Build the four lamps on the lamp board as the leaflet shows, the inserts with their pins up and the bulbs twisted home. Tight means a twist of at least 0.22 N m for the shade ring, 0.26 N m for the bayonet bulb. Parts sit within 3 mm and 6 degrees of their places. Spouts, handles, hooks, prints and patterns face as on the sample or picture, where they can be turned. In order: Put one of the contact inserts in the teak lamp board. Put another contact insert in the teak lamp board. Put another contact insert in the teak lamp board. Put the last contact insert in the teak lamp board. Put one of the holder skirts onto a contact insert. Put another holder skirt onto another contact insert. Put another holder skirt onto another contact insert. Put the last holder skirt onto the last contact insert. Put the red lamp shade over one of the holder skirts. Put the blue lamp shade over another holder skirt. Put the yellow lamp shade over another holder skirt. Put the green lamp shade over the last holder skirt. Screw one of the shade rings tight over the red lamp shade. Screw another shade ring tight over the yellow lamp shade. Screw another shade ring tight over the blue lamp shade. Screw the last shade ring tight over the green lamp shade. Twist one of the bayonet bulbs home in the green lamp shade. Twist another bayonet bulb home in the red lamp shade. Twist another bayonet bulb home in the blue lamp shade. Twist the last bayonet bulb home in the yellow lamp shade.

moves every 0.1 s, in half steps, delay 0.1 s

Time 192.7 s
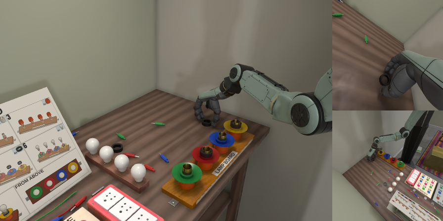C529 R544645492500600500437500578053t519520648i530592650m508593649r487549579e589579390

hold
hold
hold
R500504500t500503500i500497500m500497500
Rt500505500i500496500m500496500
R500502500i500496500m500496500
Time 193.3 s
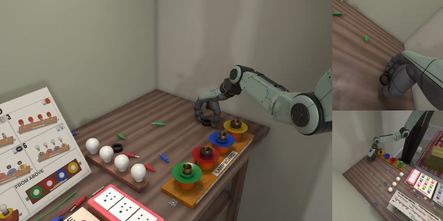C529 R544646492500600500437500578048t519522648i530590650m508590649r487549579e589579390

Rt500504500i500496500m500496500
Rt500503500i500496500m500496500
Rt500503500i500496500m500496500
Rt500503500i500496500m500496500
Rt500503500i500496500m500496500
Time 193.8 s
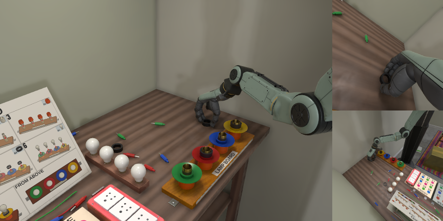C529 R544646492500600500437500578038t520527648i530583650m508584649r487549579e589579390

Rt500499500i500496500m500501500
Rt500500501i500501500m499500500
Rt500506499i500499499m500497499r500500499
Rt501512498i500497499m500495499r500500496
Rt501508498m500496499
